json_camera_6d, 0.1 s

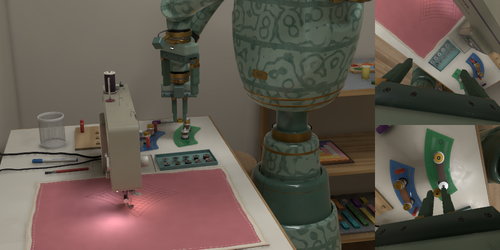R -24 -25 1957, 1 94 34, 100 0 -4, 19. L -19 -107 1662, 2 94 33, -63 -24 74, 110. Base. Camera 696, -2 -94 -33
{"right": {"position": [-0.024, -0.025, 1.957], "rotation": [0.037, -0.342, 0.939, 0.999, 0.000, -0.039], "gripper": 0.019}, "left": {"position": [-0.019, -0.107, 1.662], "rotation": [-0.777, 0.224, -0.588, -0.629, -0.242, 0.739], "gripper": 0.110}, "base": [0.000, 0.000, 0.000]}

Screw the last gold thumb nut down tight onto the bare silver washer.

{"right": {"position": [-0.013, -0.018, 1.958], "rotation": [-0.248, -0.321, 0.914, 0.968, -0.104, 0.227], "gripper": 0.014}, "left": {"position": [-0.019, -0.107, 1.662], "rotation": [-0.777, 0.224, -0.588, -0.629, -0.242, 0.739], "gripper": 0.110}, "base": [0.000, 0.000, 0.000]}
